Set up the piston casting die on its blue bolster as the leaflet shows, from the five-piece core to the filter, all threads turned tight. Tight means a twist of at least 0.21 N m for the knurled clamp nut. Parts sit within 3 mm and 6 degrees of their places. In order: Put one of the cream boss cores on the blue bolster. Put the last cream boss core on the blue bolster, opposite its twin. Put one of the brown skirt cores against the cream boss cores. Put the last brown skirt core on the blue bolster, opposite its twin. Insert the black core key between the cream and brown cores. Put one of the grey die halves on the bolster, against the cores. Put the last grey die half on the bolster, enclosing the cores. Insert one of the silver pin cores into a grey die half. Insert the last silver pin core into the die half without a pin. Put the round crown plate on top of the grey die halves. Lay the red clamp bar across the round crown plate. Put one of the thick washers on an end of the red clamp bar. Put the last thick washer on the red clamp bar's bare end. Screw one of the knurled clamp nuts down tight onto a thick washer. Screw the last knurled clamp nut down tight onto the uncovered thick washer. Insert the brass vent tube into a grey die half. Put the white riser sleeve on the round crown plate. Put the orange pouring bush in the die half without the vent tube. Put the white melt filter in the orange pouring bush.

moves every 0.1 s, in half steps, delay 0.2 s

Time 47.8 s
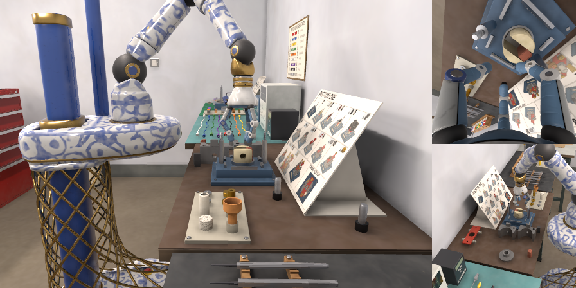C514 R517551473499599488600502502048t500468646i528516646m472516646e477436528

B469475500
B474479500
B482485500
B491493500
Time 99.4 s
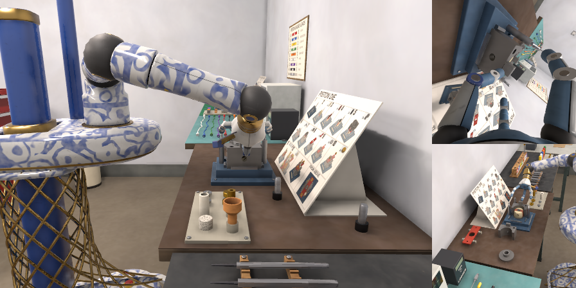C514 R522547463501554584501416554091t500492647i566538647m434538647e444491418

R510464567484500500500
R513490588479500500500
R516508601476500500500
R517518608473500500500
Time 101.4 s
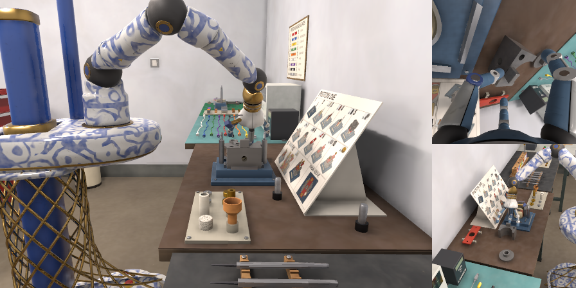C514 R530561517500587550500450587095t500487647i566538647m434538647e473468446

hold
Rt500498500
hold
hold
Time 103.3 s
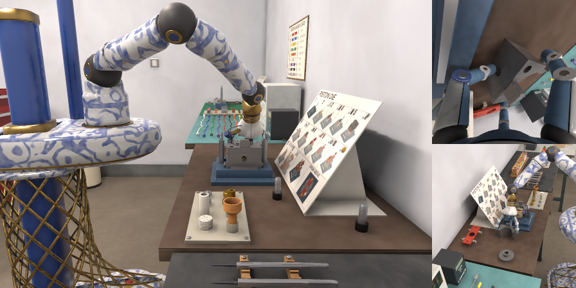C514 R530571523500587550501450587097t500478647i564537647m436537647e478473449

Rt500506500i497498500
Rt500506500i497498500m504498500
Rt500506500i497498500m504498500
Rt500504500i497498500
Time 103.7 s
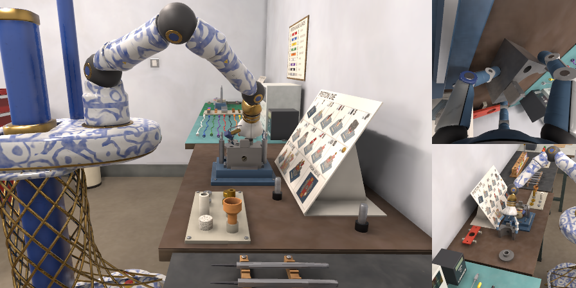C514 R530571523500587550501450587086t500486647i561535647m440534647e478473449

Rt500506497i493496501m507496501
Rt500518489i474486501m526485500
Rt500527480i457476495m543475494
Rt500530478i451473492m549473491
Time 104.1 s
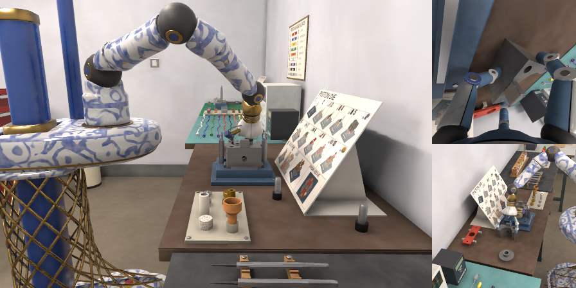C514 R530571523500587550501450587079t500489647i558533647m443532647e478473449

Rt500528479i452475491
Rt500527480i452477491m548477490
Rt500526481
Rm549478490
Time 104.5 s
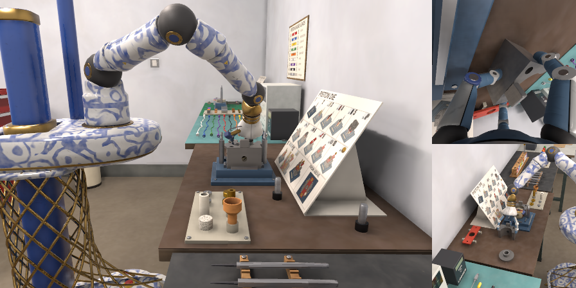C514 R530571523500586551501449586074t500492645i557530647m444529647e478473449

R500494497
R500492497
Ri451478491
R500492497
hold
Rt500525482i451479491m549479490
R498488496
R498478496
R500464497
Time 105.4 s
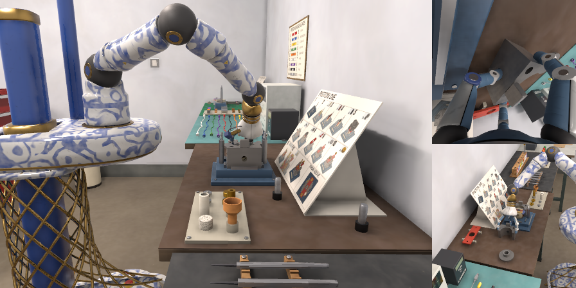C514 R530571523500586551501449586074t500492645i557530647m444529647e478473449

R501450498t500526480i452476491m547476490
R500438494t500523483
R498444496
R500462497t500520485i452482491m548483490
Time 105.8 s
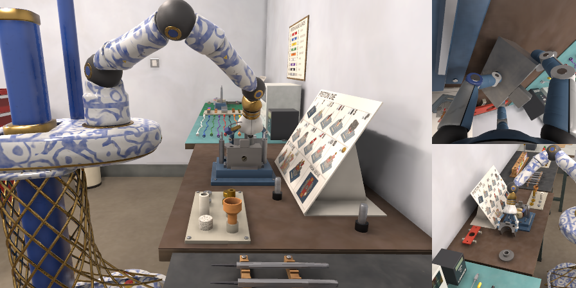C514 R530565523500587550501450587068t500497642i557524648m444523647e476468449

R498480499
R498488499
Ri452482491m547482490
hold
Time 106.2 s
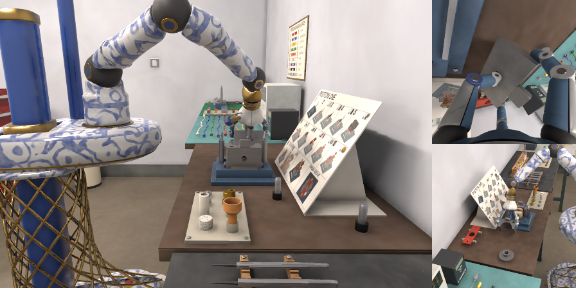C514 R530560523500587549501451587067t500497642i557524648m444523647e475466449

R498482496
R498470493501504498500
R494462489503514500500
R489462485506530500500
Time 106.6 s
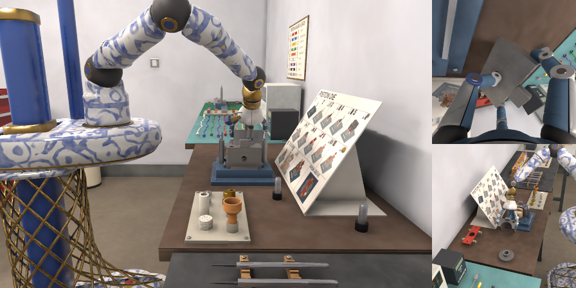C514 R530558523501587550501450587067t500497642i557524648m444523647e474465449

R489468482507546498500
R487474481510558498500
R486478483511562496500
R486480485510564495500
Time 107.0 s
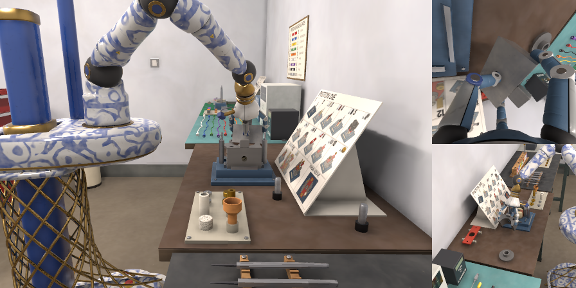C514 R529554520517584551527446580067t500497642i557524648m444522647e466455448

R485482487510564495500
R486482488508564494500
R486482488507564492500
R489480488507564492500
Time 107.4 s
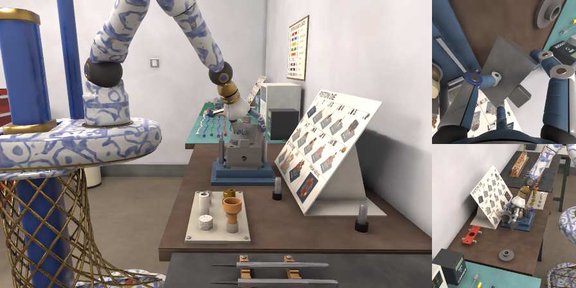C514 R527553517542580542558440556067t500497642i557524648m444522647e460440459

R489482488505564491500
R491480489504564490500
R489480491502564489500
R491480492501566490500
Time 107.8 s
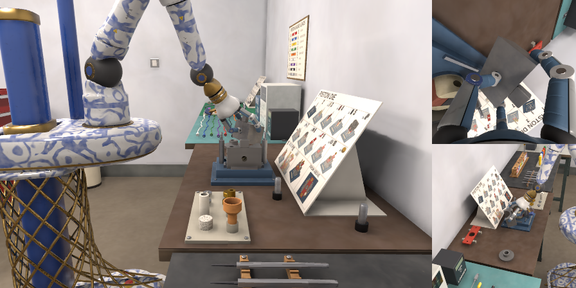C514 R525551515562576521573435521067t500497642i557523648m444521647e458431479

R492480491501566490500
R492480493498564490500
R492482493496564489500e515514556
R492482493495564490500e522520548
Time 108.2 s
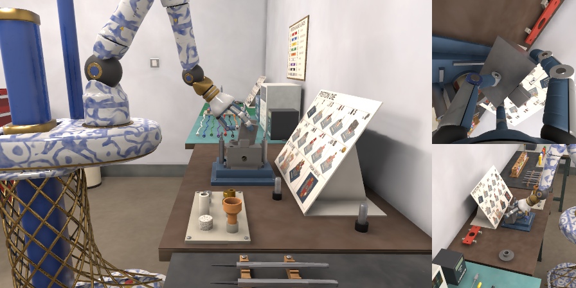C514 R524549511569571489570430486067t500497642i557523648m444521647e459430495

R494484492497566492500e523524547
R495482493495564490500e523526547
R495484496494564492500
R497486495492564493500
